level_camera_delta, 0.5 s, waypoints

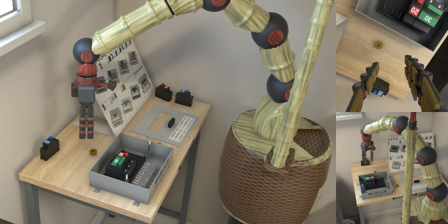R -196 823 1167, -1 100 0, 18 0 -98, 55. Camera 975, 5 53 84, 100 -10 0

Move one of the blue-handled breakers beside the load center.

R380533528503571518500
